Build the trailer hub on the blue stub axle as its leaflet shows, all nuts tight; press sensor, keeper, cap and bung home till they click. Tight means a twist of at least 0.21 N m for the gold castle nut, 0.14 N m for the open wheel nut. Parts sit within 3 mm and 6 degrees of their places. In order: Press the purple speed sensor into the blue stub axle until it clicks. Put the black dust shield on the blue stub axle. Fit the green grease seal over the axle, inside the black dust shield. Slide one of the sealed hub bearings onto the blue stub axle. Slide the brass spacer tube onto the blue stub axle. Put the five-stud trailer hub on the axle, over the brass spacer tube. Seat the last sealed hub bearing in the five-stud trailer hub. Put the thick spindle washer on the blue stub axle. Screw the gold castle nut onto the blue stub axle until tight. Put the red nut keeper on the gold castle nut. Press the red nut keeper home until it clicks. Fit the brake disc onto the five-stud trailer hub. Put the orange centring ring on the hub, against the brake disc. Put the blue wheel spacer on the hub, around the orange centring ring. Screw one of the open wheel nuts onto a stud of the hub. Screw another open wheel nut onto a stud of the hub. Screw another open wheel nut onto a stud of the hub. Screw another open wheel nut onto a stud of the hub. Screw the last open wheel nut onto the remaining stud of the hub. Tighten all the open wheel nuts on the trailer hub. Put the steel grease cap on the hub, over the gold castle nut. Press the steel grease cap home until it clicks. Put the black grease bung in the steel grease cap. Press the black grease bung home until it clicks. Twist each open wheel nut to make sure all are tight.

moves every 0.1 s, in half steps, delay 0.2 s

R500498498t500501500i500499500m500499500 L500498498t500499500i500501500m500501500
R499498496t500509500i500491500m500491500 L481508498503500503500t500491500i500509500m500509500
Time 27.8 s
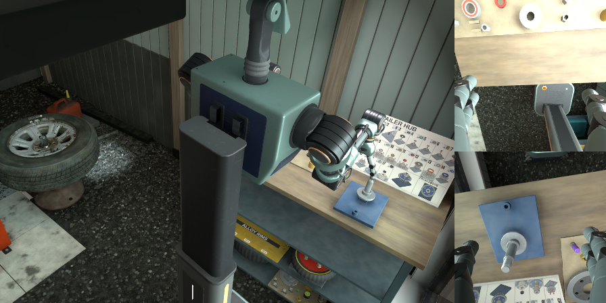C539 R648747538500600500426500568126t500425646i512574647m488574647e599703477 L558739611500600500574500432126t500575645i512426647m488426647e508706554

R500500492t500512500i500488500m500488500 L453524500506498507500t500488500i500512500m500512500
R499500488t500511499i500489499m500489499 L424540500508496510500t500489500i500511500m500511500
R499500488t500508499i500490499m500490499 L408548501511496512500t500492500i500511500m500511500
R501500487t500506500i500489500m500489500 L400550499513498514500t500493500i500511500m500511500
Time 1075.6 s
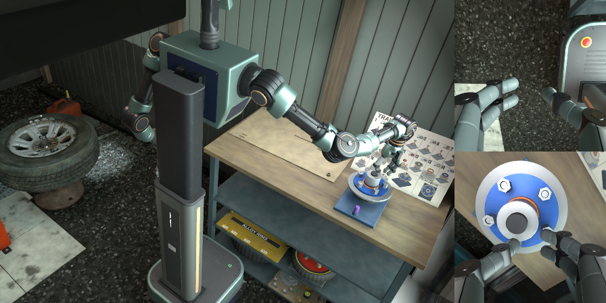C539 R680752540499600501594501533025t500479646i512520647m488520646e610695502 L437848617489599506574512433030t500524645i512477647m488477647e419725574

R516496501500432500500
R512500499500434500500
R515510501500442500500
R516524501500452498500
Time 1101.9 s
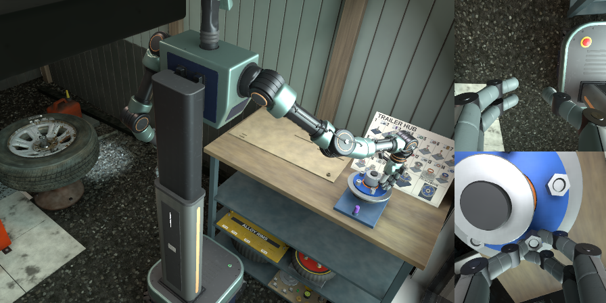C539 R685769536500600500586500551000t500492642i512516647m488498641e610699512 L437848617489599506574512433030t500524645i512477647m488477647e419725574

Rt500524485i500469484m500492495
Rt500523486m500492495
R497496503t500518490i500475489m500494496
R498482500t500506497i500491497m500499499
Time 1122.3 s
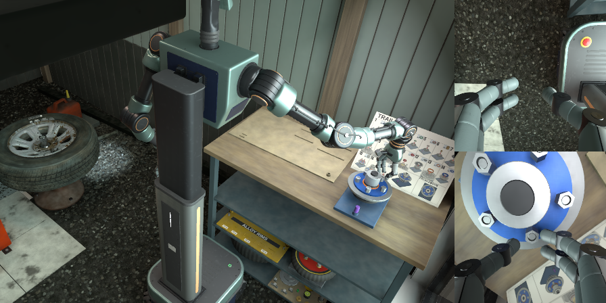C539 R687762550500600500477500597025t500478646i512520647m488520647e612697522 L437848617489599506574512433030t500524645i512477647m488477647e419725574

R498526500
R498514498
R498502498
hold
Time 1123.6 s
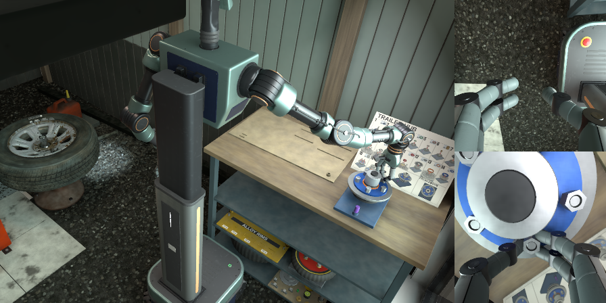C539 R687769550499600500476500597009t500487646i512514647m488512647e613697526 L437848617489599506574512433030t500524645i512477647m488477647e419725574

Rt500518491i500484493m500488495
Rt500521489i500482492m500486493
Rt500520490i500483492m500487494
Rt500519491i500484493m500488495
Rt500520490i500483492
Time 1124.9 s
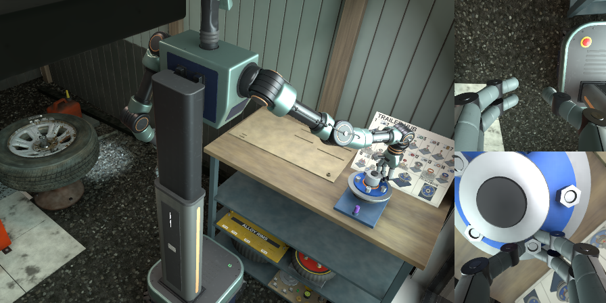C539 R687769550499600501491499600005t500489645i512513646m488510646e613697526 L437848617489599506574512433030t500524645i512477647m488477647e419725574

R496498501500524498500
R498498500500520500500
Rt500517492i500487495
Rt500519491i500485494
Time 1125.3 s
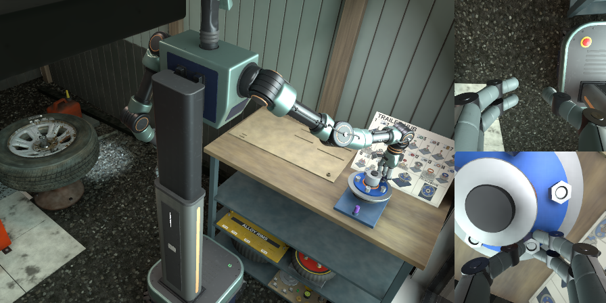C539 R687768549501600500507500600004t500488645i512512646m488508646e612697525 L437848617489599506574512433030t500524645i512477647m488477647e419725574

Rt500519491i500485494
R489512515t500518491
Rt500517492i500485494m500500501
R493500508t500509496i500492497m500500501
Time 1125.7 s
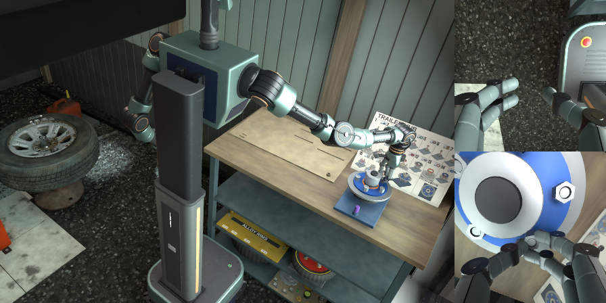C539 R688768548500600500509500600000t500489645i512513646m488499641e613697524 L437848616489599506574512433030t500524645i512477647m488477647e419725574

R500486500t500501500i500499500m500500499
R503474495t500499500i500501500m500501500
R502466498t500499499i500501499m500502499
R497474497m500505501
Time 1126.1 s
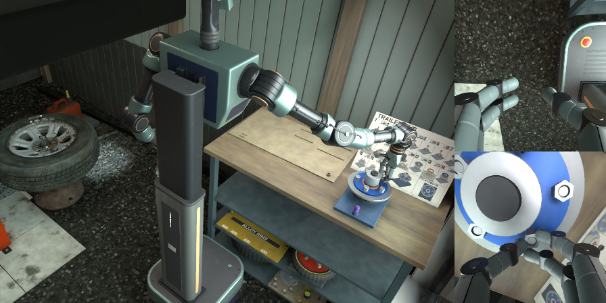C539 R688767548499600500509500600002t500488645i512515647m488499641e613696525 L437848617489599506574512433030t500524645i512477647m488477647e419726574

R495486495t500498500i500499500m500510503
Rt500498501i500499500m500511504
Rt500498501m500509504
Rm500506503
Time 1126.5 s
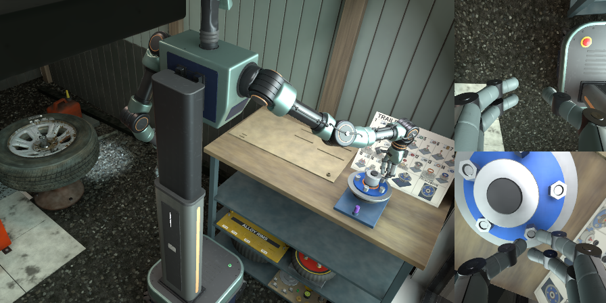C539 R688762548500600500510500600006t500487644i512514646m488505643e613696523 L437848617489599506574512433030t500524645i512477647m488477647e418725574

R498496502
Rm500502501
hold
R495480497t500493500i500507500m500508500
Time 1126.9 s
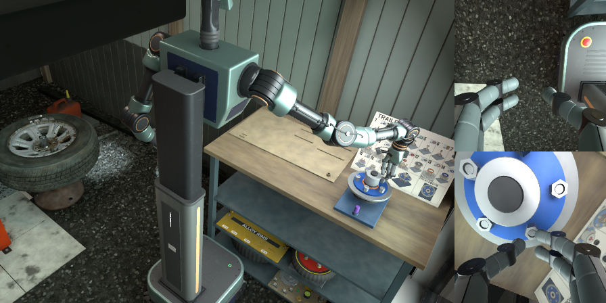C539 R689762548500600500510500600011t500485645i512514646m488513646e613695523 L437848617489599506574512433030t500524645i512477647m488477647e419725574

R495450497
R491438496500512500500m500506500
R482456492500534500500
R477478487500552500500
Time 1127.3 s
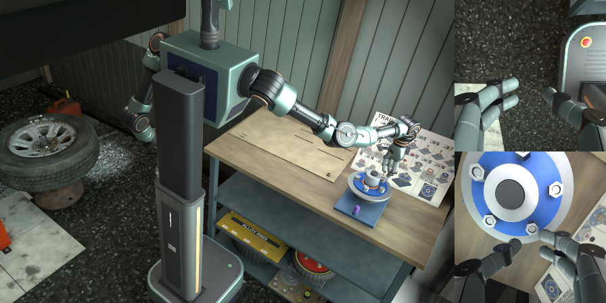C539 R688756547500600500511500599022t500480645i512519646m488519646e613695521 L437848617489599506574512433030t500524645i512477647m488477647e419725574

R477490487500562500500
R477496487500568500500
R475498487500568502500
R472498486500570502500
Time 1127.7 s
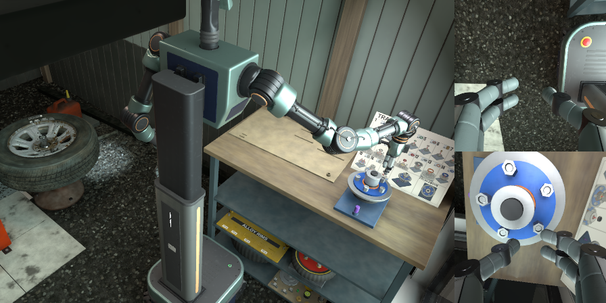C539 R684752545500600500547500588025t500478645i512521646m488520646e612696513 L437848617489599506574512433030t500524645i512477647m488477647e419725574

R472498484500570500500
R472498484500568500500
R472496484500570500500
R472496486500570500500
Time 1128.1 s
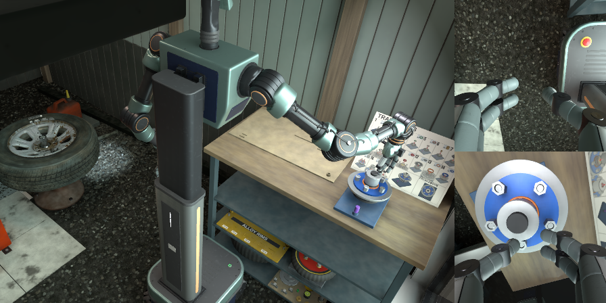C539 R679752542500600500584500555025t500478645i512521646m488520646e610696504 L437848617489599506574512433030t500524645i512477647m488477647e419725574

R472496486500570500500
R472498486500568500500
R472498486500570500500
R472498486500570500500
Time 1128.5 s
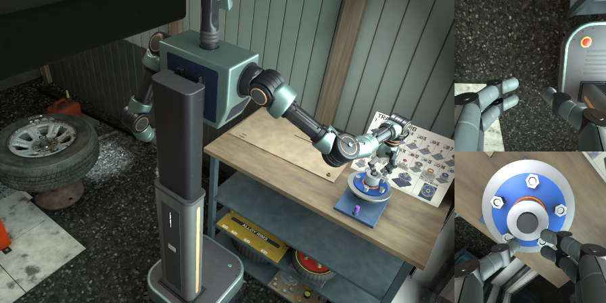C539 R674752539500600500600500507025t500478645i512521646m488520646e608694495 L437848617489599506574512433030t500524645i512477647m488477647e419725574

R472496486500568500500
R475496487500570500500
R477496489502570500500
R477504489502564500500
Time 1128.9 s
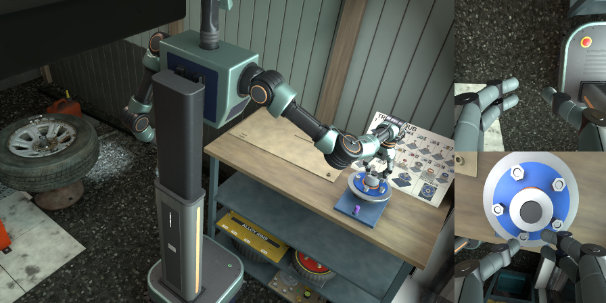C539 R669752536500600499591500459025t500478645i512521646m488520646e607688487 L437848617489599506574512433030t500524645i512477647m488477647e419725574

R477516487500556500500
R481534490500538502500
R489548496500518502500
R494544501
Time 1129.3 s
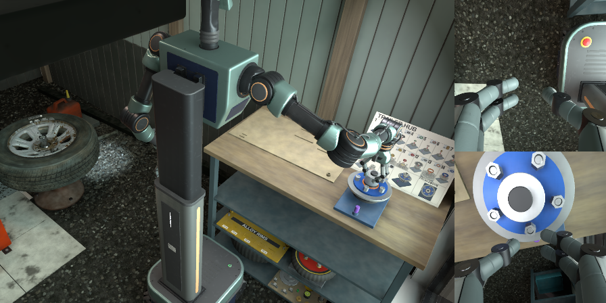C539 R664755533500600500566500425025t500478645i512521646m488520646e607680481 L437848617489599506574512433030t500524645i512477647m488477647e419725574

R498522500
R498504500
hold
hold
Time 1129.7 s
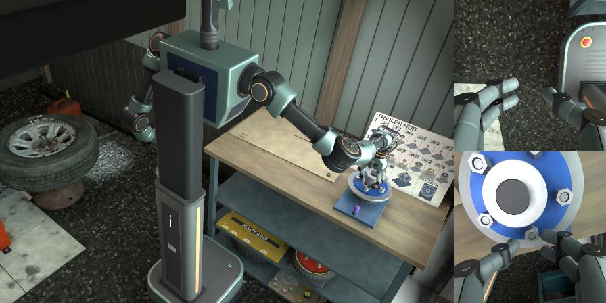C539 R664762533499600500562501422025t500478645i512521646m488520646e605688483 L437848617489599506574512433030t500524645i512477647m488477647e419725574

R498512498500502498500
R498528498500504498500
R496534501
R496528501
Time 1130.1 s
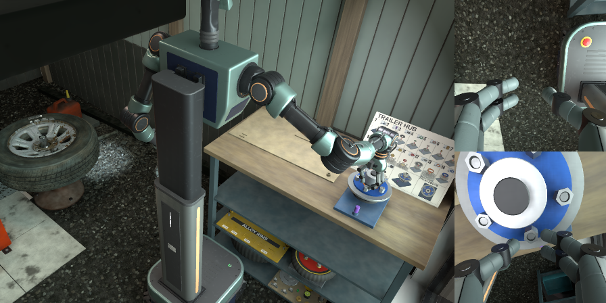C539 R663764533500600500562500421025t500478645i512521646m488520646e604689483 L437848617489599506574512433030t500524645i512477647m488477647e419725574

R496516499
hold
R498498500
hold
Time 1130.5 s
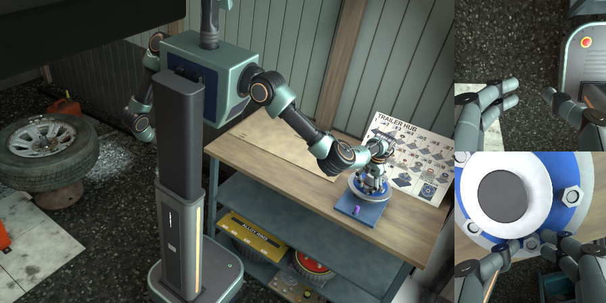C539 R663769533500600500561500421025t500478645i512521646m488520646e602694485 L437848617489599506574512433030t500524645i512477647m488477647e419725574

hold
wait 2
R498496500t500508500i500492500m500492500
R498496502t500503499i500498499m500497499
Rt500515494i500488496m500488496
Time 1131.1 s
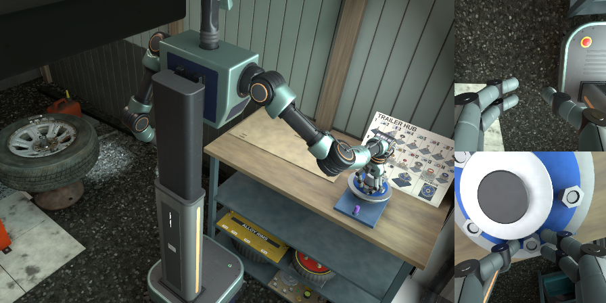C539 R663769533500600500561500421025t500479645i512521646m488520646e602694485 L437848617489599506574512433030t500524645i512477647m488477647e419725574

Rt500504500i500501500m500496500
R498498500t500496501
Rt500493503m500499502
Rt500506498i500495499m500496499
